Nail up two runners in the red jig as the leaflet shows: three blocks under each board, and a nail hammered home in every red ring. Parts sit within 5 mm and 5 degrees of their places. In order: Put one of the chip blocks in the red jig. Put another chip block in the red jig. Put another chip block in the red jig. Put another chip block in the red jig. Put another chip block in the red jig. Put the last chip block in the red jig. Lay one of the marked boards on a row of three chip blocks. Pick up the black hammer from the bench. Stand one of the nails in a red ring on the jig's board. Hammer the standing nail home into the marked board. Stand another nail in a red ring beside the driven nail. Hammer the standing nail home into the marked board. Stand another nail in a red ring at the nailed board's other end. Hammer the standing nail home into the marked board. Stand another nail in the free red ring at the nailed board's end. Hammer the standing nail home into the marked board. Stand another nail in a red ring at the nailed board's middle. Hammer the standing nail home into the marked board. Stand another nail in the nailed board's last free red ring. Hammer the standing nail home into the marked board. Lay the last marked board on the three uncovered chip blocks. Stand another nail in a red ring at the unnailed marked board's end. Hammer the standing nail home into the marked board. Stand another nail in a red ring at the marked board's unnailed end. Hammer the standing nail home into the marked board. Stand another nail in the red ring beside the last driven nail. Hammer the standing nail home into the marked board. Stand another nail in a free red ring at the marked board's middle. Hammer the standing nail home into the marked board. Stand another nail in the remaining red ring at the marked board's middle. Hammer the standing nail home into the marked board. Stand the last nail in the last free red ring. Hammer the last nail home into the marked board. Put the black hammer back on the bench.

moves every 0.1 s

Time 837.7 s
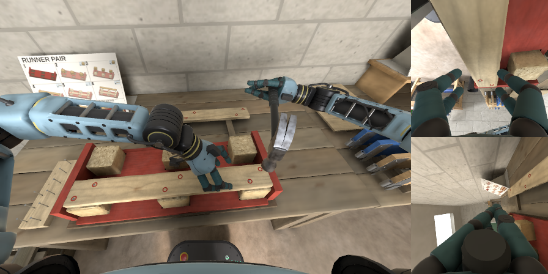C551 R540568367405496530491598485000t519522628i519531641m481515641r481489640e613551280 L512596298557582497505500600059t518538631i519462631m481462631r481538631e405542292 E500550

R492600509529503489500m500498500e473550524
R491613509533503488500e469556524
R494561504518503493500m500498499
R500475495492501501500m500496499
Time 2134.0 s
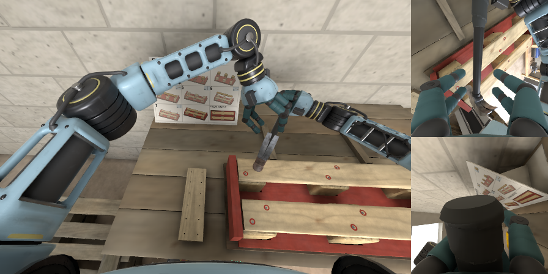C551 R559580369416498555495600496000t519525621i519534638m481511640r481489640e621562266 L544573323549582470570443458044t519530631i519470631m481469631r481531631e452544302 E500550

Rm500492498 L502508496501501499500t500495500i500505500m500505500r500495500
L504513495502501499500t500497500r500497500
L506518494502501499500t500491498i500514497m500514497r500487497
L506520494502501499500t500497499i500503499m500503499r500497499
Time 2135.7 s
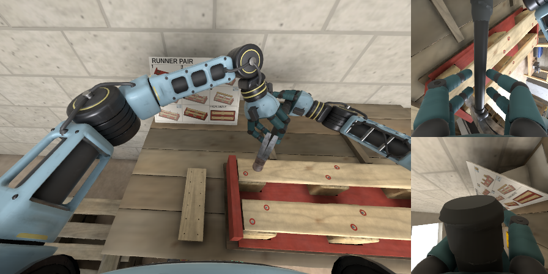C551 R559580369416498555495600496000t518525621i519534638m481512640r481489640e621562266 L548582321550582472569443455020t519517631i519481631m481482631r481519631e452548302 E500550

Lt500495500i500504500m500505500r500496500
Rt501509492 Lt500501500i500504501m500501500r500496501
Rm500492498 Li500501500m500500499r500496500
Lt500496499i500503499m500506498r500497499
Lt500485494i500518492m500522491r500482492
Lt500477489i500531483m500534482r500469483
Lt500474486i500536477m500539475r500464477
Rm500495499
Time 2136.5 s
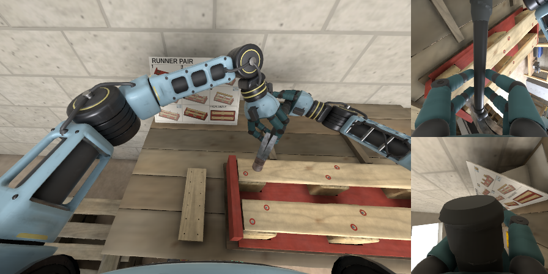C551 R559580369416498555495600496000t519525621i519534638m481509639r481489640e620562266 L548582321550582472568443455013t519514630i519485630m481485631r481514630e452548302 E500550

hold
Rt500510492
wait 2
Rt500501500i500488499m500502500r500498500
Rt500488508i500499500m500514501r500486501
Rt500463518i500516499m500528500r500471500
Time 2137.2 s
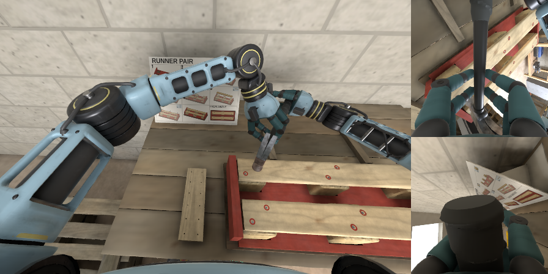C551 R559580369416498555495600495000t519517628i519533638m481520640r481482641e620562266 L548583321550582472569443455013t519514630i519485630m481485631r481514630e452548302 E500550

Rt500437515i500534494m500541495r500455494
Rt500422499i500536491m500538492r500460491
Rt500443491i500524492r500475492
Rt500469491i500511495m500515494r500488494
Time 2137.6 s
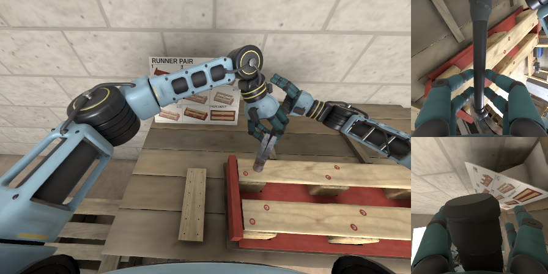C551 R559580369416499555494600492112t519437634i519568631m481559634r481441634e621561265 L548583321550582472569443455013t519514630i519485630m481485631r481514630e452548302 E500550

Ri500503499m500510496r500492496
Ri500499500
R499499499501500499500m500503499
R499499500502499498500t500501500
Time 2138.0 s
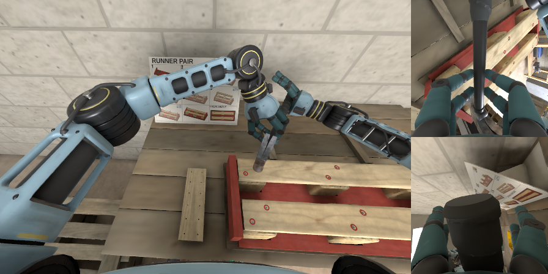C551 R559580369416500555495600492112t519431631i519568630m481566631r481435632e621561265 L548583321550582472569443455013t519514630i519485630m481485631r481514630e452548302 E500550

R499500501505498496500i500499501
R500501503508497494500t500501500
R500502503509497493500t500501500
R499501502507498494500
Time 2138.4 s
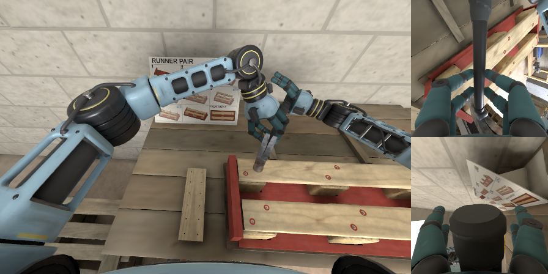C551 R559581370414501552501600501112t519433632i519568631m481566631r481435632e620562267 L548583321550582472569443455013t519514630i519485630m481485631r481514630e452548302 E500550

R499500500i500499500
Ri500498500
R499499499500500500500
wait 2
Rt500504501i500499501m500499501r500501500
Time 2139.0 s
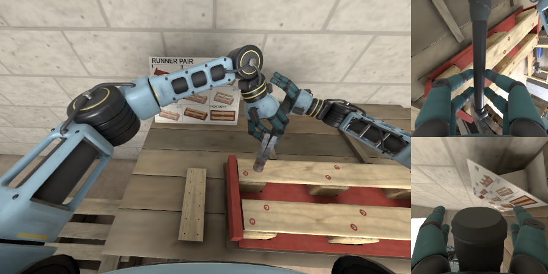C551 R559581370414501552503600503112t519433632i519566631m481566631r481435632e619562268 L548583321550582472569443455013t519514630i519485630m481485631r481514630e452548302 E500550

Rt500523507i500491504m500493503r500507503
Rt500551508i500472509m500468509r500526508
Rt500573498i500455508m500455508r500545508 Lt500476488i500535478m500539474r500466478
Rt500580477i500458505m500457505r500543505
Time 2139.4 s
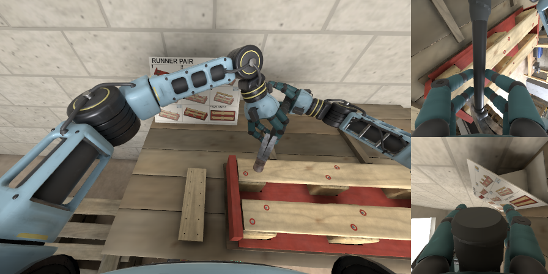C551 R559581370414501552503600503044t519482640i519543639m481542639r481456639e619562268 L548583321550582472569443455013t519514630i519485630m481485631r481514630e452548302 E500550

Rt500554477i500471501m500473501r500531501
Rt500528482i500487500m500488500r500514500
Rt500519486i500483499m500495500
Rt500518485m500494499r500505500
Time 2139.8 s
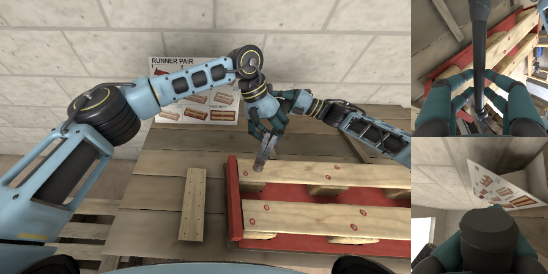C551 R559581370414501552503600503000t519520629i519532641m481518641r481485640e619562268 L548583321550582472569443455013t519514630i519485631m481485631r481514630e452548302 E500550

Rt499520484i500479499m500490498r500505499 L498498499
Rt499522481i500476498m500488498
Rt499525479i500473497
Rt500526477i500471497m500492498
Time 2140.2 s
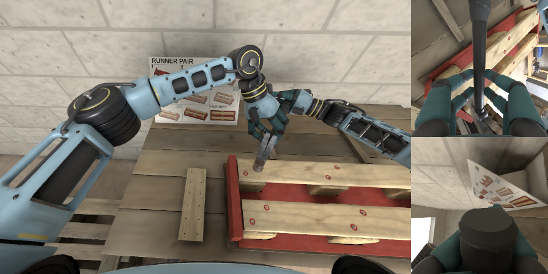C551 R559581370414501552503600504000t518521628i519532641m481511640r481490639e619562268 L548583321550582472569443455013t519514630i519485631m481485631r481514630e452548302 E500550

R499498498t500527476i500468496
Rt500527475i500466495
Rt500529473i500463494m500495499
Rt500530471i500461493m500494499
Ri500458492m500495499
Rt500530470i500455491m500497499
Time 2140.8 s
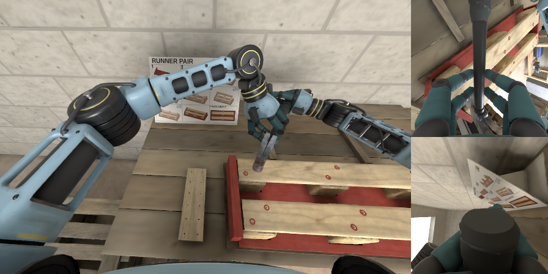C551 R559581370414501552503600504000t519522628i519532641m481508639r481490639e619562268 L548583321550582472569443455013t519514630i519485630m481485631r481514630e452548302 E500550

Ri500453489
Rt499531469i500451488m500497500
Ri500449487
Rt499531468i500447485
Rt500532467i500445483m500497499
Ri500443482m500494499
Rt500533466i500442481
Rm500492498
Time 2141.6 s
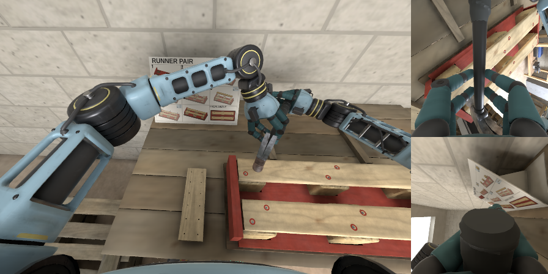C551 R559581370414501552504600505000t519522628i519531641m481513640r481490639e619562268 L548583321550582472569443455013t519514630i519485630m481485631r481514630e452548302 E500550

Rt500533465
Rt500533464
Rt500534462m500495499
Rt500534463
Rm500497499
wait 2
Rm500496499
Rm500497500
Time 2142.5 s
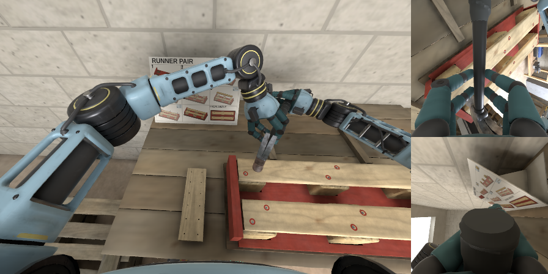C551 R559581370414501551503600504000t519522628i519531641m481509639r481490639e619562268 L548583321550582472569443455013t519514630i519485630m481485631r481514630e452548302 E500550

Rt499534463 Li500536477m500539473r500466479
hold
Rm500496499
Rm500497499
hold
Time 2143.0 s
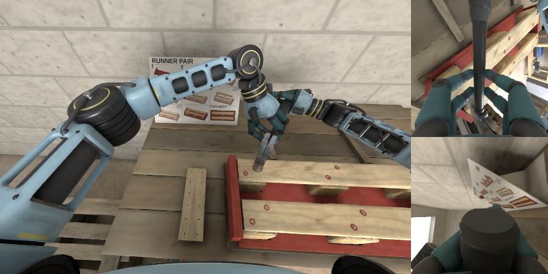C551 R559581370414501552503600504000t518522628i519531641m481512640r481490639e619562268 L548583321550582472569443455013t519514630i519485630m481485631r481514630e452548302 E500550

Rm500494499
hold
hold
Rt500534463m500495499
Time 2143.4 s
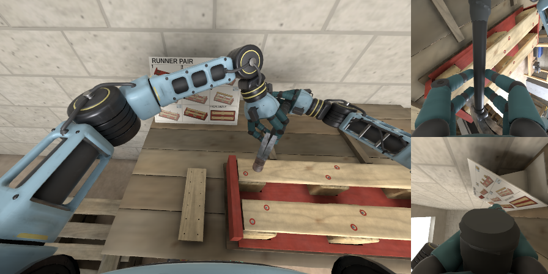C551 R559581370414501552504600504000t518522628i519531641m481512640r481490639e619562268 L548583321550582472569443455013t519514630i519485630m481485631r481514630e452548302 E500550

Rm500493498
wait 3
Rm500495499
Rm500495499
hold
Rm500497499
hold
hold
Rm500499500
hold
hold
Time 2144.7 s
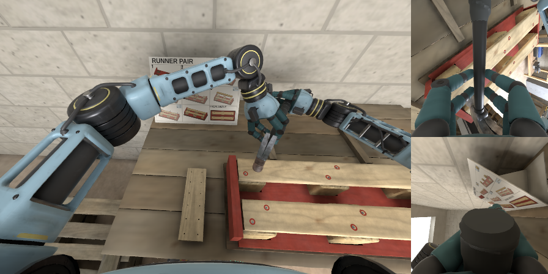C551 R559581370414501551503600504000t519522628i519531641m481510639r481490639e619562268 L548583321550582472569443455013t519514630i519485630m481485631r481514630e452548302 E500550

hold
Rm500496499
hold
Rm500495499
Rm500497500
hold
Rm500497500
Rm500497500 Lt500485494i500523488m500526486r500478489
Rm500497500 Lt500497499i500504498m500505498r500496498
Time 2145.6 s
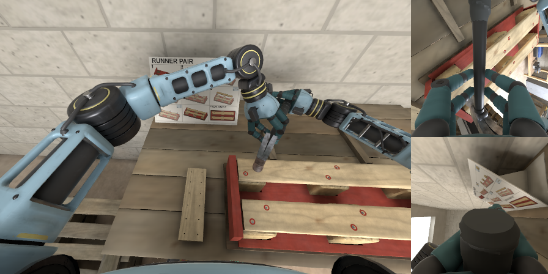C551 R559581370414501552504600505000t519522628i519531641m481514640r481490639e619562268 L548583321550582472569443455014t519514630i519484631m481484631r481515631e452548302 E500550

Lt500502500i500498500m500498500r500502500
Lt500504500i500497500m500497500r500504500
Rm500495499 Lt500508500i500493500m500493500r500508500
Rt500534463m500494499 Lt500512500i500488500m500489499r500512500
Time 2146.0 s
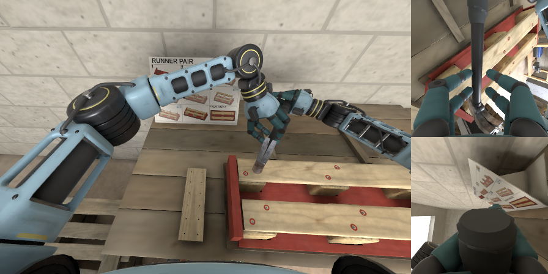C551 R559581370414500551504600506000t519522628i519531641m481517641r481490639e619562268 L548582321550582472569443455026t519521631i519478631m481478631r481520631e452548302 E500550

Rm500492499 Lt500509500i500491500m500491499r500509500
Rm500489498 Li500495500m500495500
Li500499500
Rm500488498
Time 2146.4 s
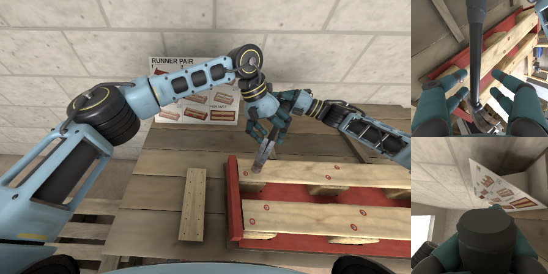C551 R559581370414500552504600507000t519521628i519531641m481515640r481490639e619563268 L548582321550582472569443455040t519528631i519472631m481472631r481527631e452548302 E500550

Rm500487497 L496495500
Rm500486497 L487486505
Rm500485496 L479476509500499500500t500510500i500490500m500491500r500511500
L474470510498497500500
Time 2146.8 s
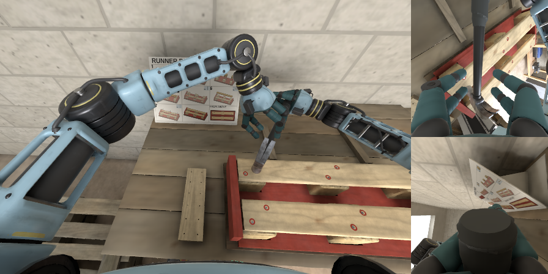C551 R559581370414500552504600507000t519521628i519531641m481509639r481490639e619563268 L543577324550582473569443455049t519533631i519468631m481468631r481532631e450546302 E500550

L474474507496493501500m500492500
Rm500489497 L479486500493488502500r500504500
Rm500489497 L484499494491483503500
L486507490489481503500
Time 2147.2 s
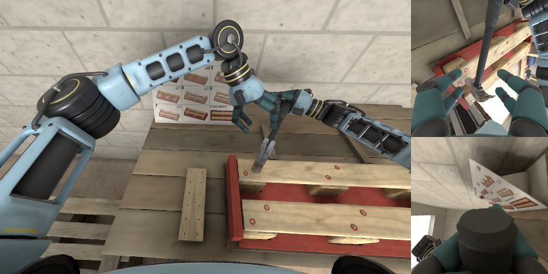C551 R559581370414500552504600507000t519521628i519531641m481507638r481490639e619563268 L537573324553581474576441472059t519538631i519462631m481462631r481538631e442544303 E500550

Rm500491498 L486510489489480503500e476502500
L486510489489480503500
Rm500493498 L486510489489480503500
Rm500493499 L487509490488480503500
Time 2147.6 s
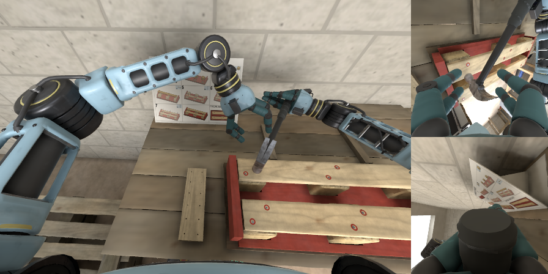C551 R559581370414500552504600507000t519521628i519531641m481508639r481490639e619562268 L533577321556579477581442499059t519538631i519462631m481462631r481538631e433545302 E500550

Rm500494499 L487510490488481503500
L487510490489481503500
Rm500493498 L486510489489481503500
Rm500492498 L486509489489480503500
